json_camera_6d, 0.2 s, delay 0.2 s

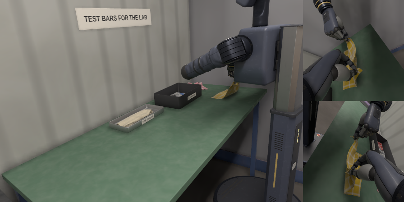R 684 -187 1641, 9 95 31, -79 26 -56, 0, tips 15 48 124, 15 62 125, 7 45 63, -10 43 56, -22 42 51. L 580 -134 1509, 9 95 31, -48 32 -82, 0, tips 16 -47 123, 15 -61 125, 7 -45 63, -10 -43 56, -22 -42 51. Base. Camera 530, -9 -95 -31
{"right": {"position": [0.684, -0.187, 1.641], "rotation": [0.608, 0.195, -0.770, -0.789, 0.258, -0.558], "gripper": 0.000, "thumb": [0.015, 0.048, 0.124], "index": [0.015, 0.062, 0.125], "middle": [0.007, 0.045, 0.063], "ring": [-0.010, 0.043, 0.056], "little": [-0.022, 0.042, 0.051]}, "left": {"position": [0.580, -0.134, 1.509], "rotation": [0.873, 0.075, -0.481, -0.478, 0.317, -0.819], "gripper": 0.000, "thumb": [0.016, -0.047, 0.123], "index": [0.015, -0.061, 0.125], "middle": [0.007, -0.045, 0.063], "ring": [-0.010, -0.043, 0.056], "little": [-0.022, -0.042, 0.051]}, "base": [0.000, 0.000, 0.000]}

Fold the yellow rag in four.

{"right": {"position": [0.653, -0.230, 1.639], "rotation": [0.653, 0.180, -0.736, -0.752, 0.268, -0.602], "gripper": 0.000, "thumb": [0.016, 0.058, 0.120], "index": [0.017, 0.052, 0.122], "middle": [0.007, 0.045, 0.063], "ring": [-0.010, 0.043, 0.056], "little": [-0.021, 0.041, 0.051]}, "left": {"position": [0.546, -0.176, 1.502], "rotation": [0.889, 0.066, -0.453, -0.449, 0.319, -0.835], "gripper": 0.000, "thumb": [0.016, -0.054, 0.120], "index": [0.016, -0.052, 0.122], "middle": [0.007, -0.045, 0.063], "ring": [-0.010, -0.043, 0.055], "little": [-0.021, -0.042, 0.051]}, "base": [0.000, 0.000, 0.000]}
